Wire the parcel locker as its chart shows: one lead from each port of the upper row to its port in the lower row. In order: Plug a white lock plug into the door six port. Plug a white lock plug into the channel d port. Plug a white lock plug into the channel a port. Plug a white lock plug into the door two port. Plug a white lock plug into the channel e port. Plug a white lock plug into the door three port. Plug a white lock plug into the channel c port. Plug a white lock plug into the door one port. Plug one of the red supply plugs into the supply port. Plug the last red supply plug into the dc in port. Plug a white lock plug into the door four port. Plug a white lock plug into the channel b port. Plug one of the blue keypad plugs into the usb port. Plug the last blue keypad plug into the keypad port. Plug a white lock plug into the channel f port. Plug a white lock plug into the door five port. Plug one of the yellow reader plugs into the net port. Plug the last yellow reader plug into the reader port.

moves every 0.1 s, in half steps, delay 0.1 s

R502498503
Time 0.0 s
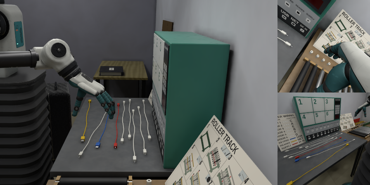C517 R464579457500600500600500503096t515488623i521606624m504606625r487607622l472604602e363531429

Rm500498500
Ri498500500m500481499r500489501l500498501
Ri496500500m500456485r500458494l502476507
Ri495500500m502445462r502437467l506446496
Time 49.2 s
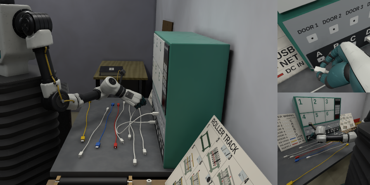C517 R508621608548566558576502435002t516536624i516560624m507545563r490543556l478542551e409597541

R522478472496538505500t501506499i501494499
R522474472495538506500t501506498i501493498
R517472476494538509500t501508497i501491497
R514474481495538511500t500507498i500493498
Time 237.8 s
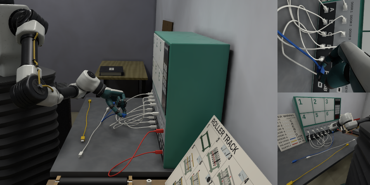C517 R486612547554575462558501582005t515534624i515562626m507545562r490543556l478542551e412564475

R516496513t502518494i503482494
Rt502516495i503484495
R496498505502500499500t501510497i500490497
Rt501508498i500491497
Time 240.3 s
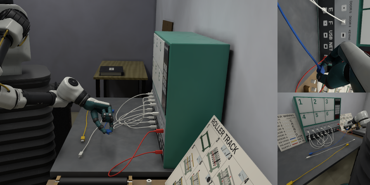C517 R470612497537575446583500556005t515533624i515562626m507545562r490543556l478542551e374561458

hold
hold
hold
hold
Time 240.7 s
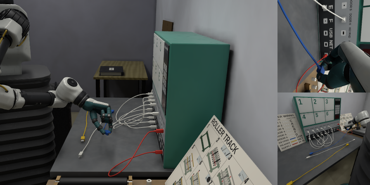C517 R470612497537575446583500556005t515533624i515562626m507545562r490543556l478542551e373561458

hold
R519496528500484500500
R538496552500470500500
R549494564500462500500
R550494565500462500500t502511497i502490497
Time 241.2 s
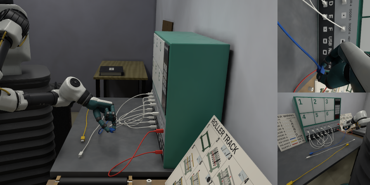C517 R476612505545575452572500569005t515533624i515562625m507545562r490543556l478542551e374568464

R551494560500460500500t502513496i502488496
R551494550500460500500t502515495i502486496
R550494534500460500500t501517494i502484495
R549494522500462500500t502518494i503483494
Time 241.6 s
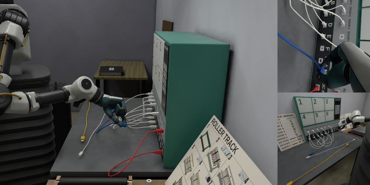C517 R487611515557575467550500586004t515534624i515562626m507545562r490543556l478542551e382573468

R550496509500460500500t502518493i503481493
R550494499501460502500
R550494488501462502500
R547496480500466500500
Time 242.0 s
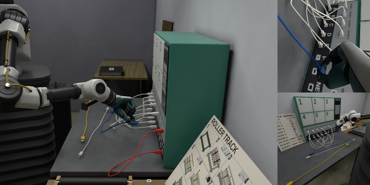C517 R498611516563576484525500597004t515535624i515562626m507545562r490543556l478542551e394563462

R548500479500468500500
R548506481500468500500
R547520494500470500500
R544546518500478500500
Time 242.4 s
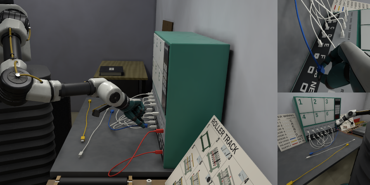C517 R508613512566575498503501600004t515535624i515562626m507545562r490543556l478542551e404561464

R538568537501488502500t501514496i502486495
R523574533t502514496i503485495
R510560518500498500500t502516495i503483494
R500532507t502519493i503482493
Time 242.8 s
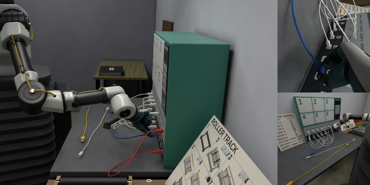C517 R514627517565576502497500600004t515534624i516562626m507545562r490543556l478542551e408575480

R498506501t502517494i502483494
R497496499t501511497i501489497
Rt501508498i501492498
hold
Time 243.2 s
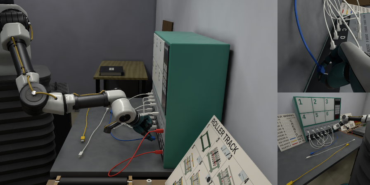C517 R514629518566576502497500600005t515534624i515562626m507545562r490543556l478542551e408576481

hold
R497494499
hold
hold
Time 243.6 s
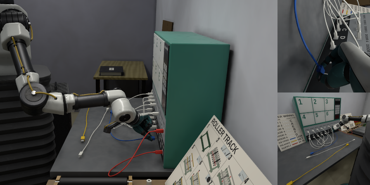C517 R514628517565576502497500600005t515534624i515562626m507545562r490543556l478542551e408576481

hold
R504494499501500502500
R511494498503500505500t501508498i501492498m500500501
R512494499t501507498i501493498m500499502r500500501
R509496503r500499501l501499501
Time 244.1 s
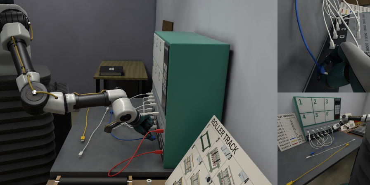C517 R515628517564577503497498600005t515534624i515562626m507545563r490543556l478542551e410575482

R507496503t501506498m499499502r500499502
R508496502498498501500i501493498l501499502
R507496500497496499500m500500502
R506496501497496499500t500506498i501494498r500500501l500500501
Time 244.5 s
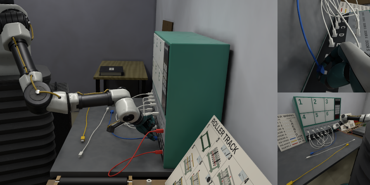C517 R517628517563577504496499600005t516534624i515562626m506544565r490542558l479541553e412575483

R506496501497498499500t499506498i501492498
Rt498507498i501491497m500501500r500500499
Rt499508498i502490497m500501498l500501499
Rt499510497i502489497r500501498l500501498
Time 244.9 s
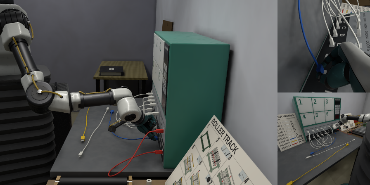C517 R518628517563577504494500600005t516534624i515562625m507544566r490542558l478541553e413575484

Rt500511497i502488497m500500498
Rt499512497r500501498
Rt500512497
Rt500517494i502483494r499500500
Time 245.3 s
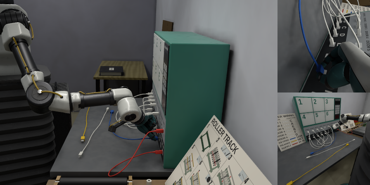C517 R518628517563577503494500600004t515534624i516562626m507545563r490543556l478542551e413575484

R503498501t502527488i504472488m500500501r500499501
R506496501497498499500t503533484i506466483
R508496502496496498500m499500500
R510496500496496498500i505465482m500500499r500501499
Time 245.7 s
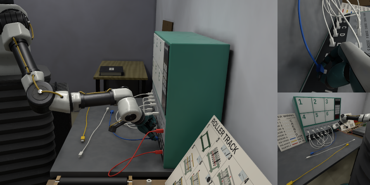C517 R518628517563577503493501600003t516536624i517562626m507545564r490542557l478542551e414575485

R513496501494496499500
R516496499496496501500
R519498499
R519498499499500498500
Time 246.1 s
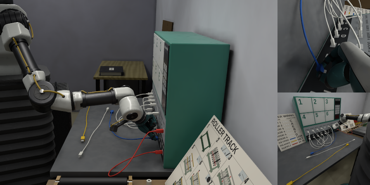C517 R519628516563578504490503599003t517536624i516562626m507545563r490543556l478542551e416575486

R519496499
R519498499
R517498500
hold
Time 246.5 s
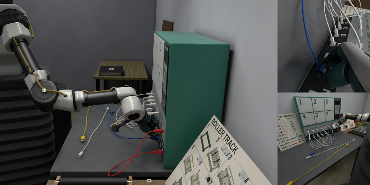C517 R520628517563578504490503599002t518536623i516562626m507545563r490543556l478542551e417575487

hold
R506498501506508498500t499528487i506467484
R499498503511514498500t497524490i505471487
R495498503509512499500t497522491i504473489
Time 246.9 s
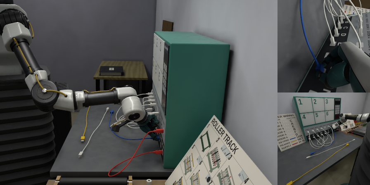C517 R520628517563578504493501600003t517536624i516562626m507545563r490543556l478542551e415575486

R493496505t498520492i504475490
Rt499519493i503477491
Rt499518493i500478491
Ri499480492
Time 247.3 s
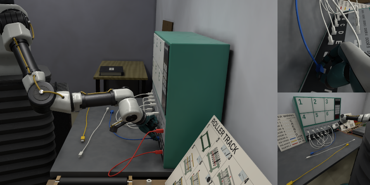C517 R520628517564577504497498600004t516535624i519562626m507545563r490543556l478542551e414575485

Rt500518494
Rt500512496i502486495l500500499
Rt500510497i502488496
R497494502t500508498i501491498
Rl501500500
Rl501500501
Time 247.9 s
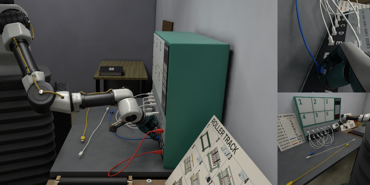C517 R519628517563577504497498600005t514533624i515562626m507545563r490543556l478542551e414575485

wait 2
Rt500505499i501496499
Rt500500499i500501500
Rt500498500i500502500
Rt500496500i499504500
Rt500492500i499507499m500500502r500499502l500499501
Rt501494500i500505499m500497504r500500504l501498503
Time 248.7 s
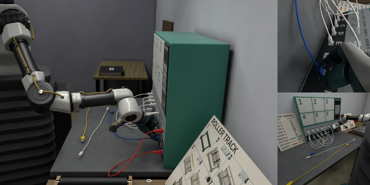C517 R519628517564577504497498600012t514529625i515566626m507545563r490543557l478541551e414575485

Rt501497500m500499507r500499504l500498505
Ri501500500m499500506
R484482499i500499500m499501506r500497504
R460456498m500499503r500498504l501500502
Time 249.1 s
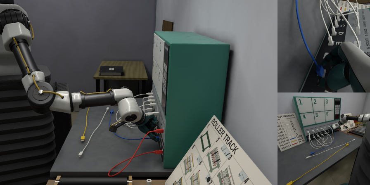C517 R518627517563577504497498600016t515526624i515569625m506543571r490541561l478539556e413575483

R435434501m500500502r500499504l501500502
R422422507499494498500m500501502r500500502
R419422524499486498500m500501502r500500502l500500502
R423426546500474500500
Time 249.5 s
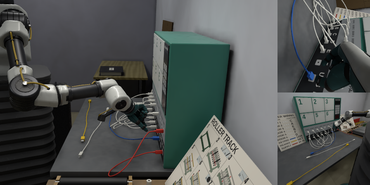C517 R504612518564577506493499600016t515526624i515568625m506543574r490540565l479539558e404561464

R433436561501466502500
R444444567500462500500
R457452571500460500500
R471462574500458500500
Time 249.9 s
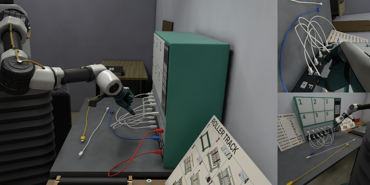C517 R491601532561577521468499595015t515526624i515568625m506543574r490540566l479539559e406549458

R482472573502458499500
R491480572502460499500
R496486558500468500500
R498492533500482500500
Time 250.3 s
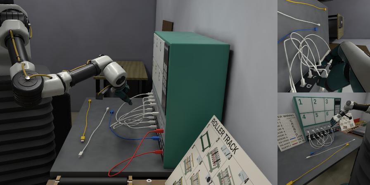C517 R488597546553576537443499582015t515526624i515568625m506543574r490540566l479539559e410566472

hold
hold
hold
hold
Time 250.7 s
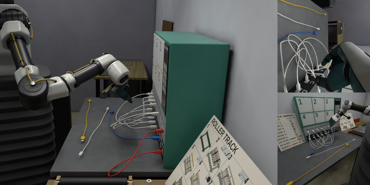C517 R488597547552576539441499581015t515526624i515568625m506543574r490540566l479539559e411567473

hold
R499500503
hold
hold
hold
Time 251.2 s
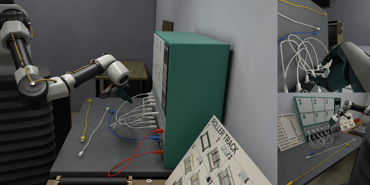C517 R488597547552576539441499581015t515526624i515568625m506543574r490540566l479539559e411567473

B500500504
B500500517
B500500535
B500500550
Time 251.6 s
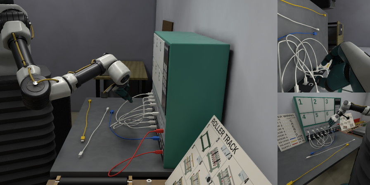C517 R489597554550576541437499578015t515526624i515568625m506543574r490540566l479539559e415567476

B500500561
B500500566
R499498503 B500500565
B500500556
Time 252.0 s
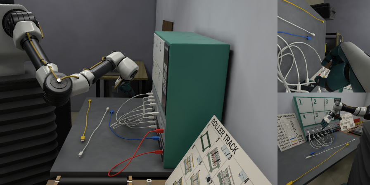C517 R490597579542576550424499565015t515526624i515568625m506543574r490540566l479539559e431567489

B500500542
B500500524
hold
hold
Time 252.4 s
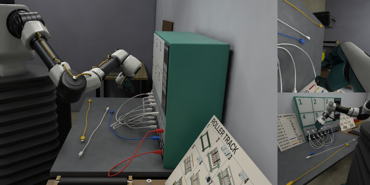C517 R488597590537576553419499559015t515526624i515568625m506543574r490540566l479539559e437567495

hold
hold
hold
hold
R480504521500486500500t500501500i500499500
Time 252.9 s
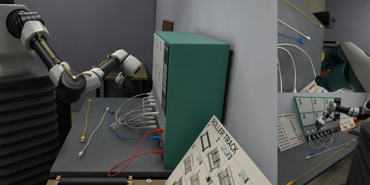C517 R488597589538576553419499559015t515526624i515568625m506543574r490540566l479539559e437567495

R461514542500472500500
R451520553499466498500
R451526553499466498500
R453538552500466500500
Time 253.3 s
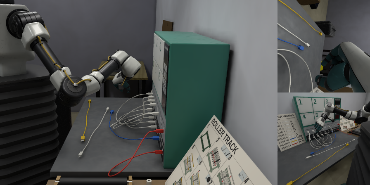C517 R481601597527576559410500543014t515526624i515568625m506543574r490540566l479539559e434579510

R453550552500464500500
R454562549500466500500
R454570546499468498500
R458576541499472498500
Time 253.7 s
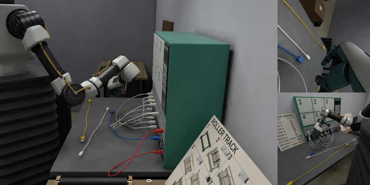C517 R471613608512575565402499519014t515526624i515568625m506543574r490540566l479539559e427588530

R465574537500476500500
R475570524500482500500
R488560511
R495536503499498498500
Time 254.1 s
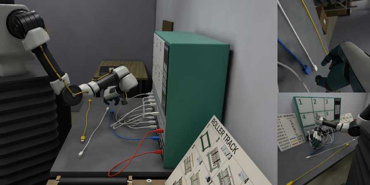C517 R464628614502575566400500503014t515527624i515568625m506543574r490540566l479539559e423590542

R497512499
hold
hold
hold
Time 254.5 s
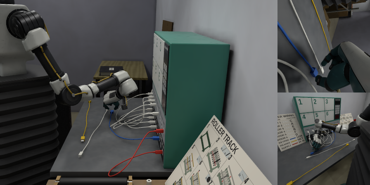C517 R464631614502575566400500503014t515527624i515568625m506543574r490540566l479539559e422590542

hold
R498510518
R499524530
R499530527
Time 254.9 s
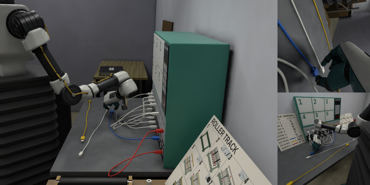C517 R464634617502575566400500503014t515527624i515568625m506543574r490540566l479539559e422590546

R499528513
R498516504
hold
hold
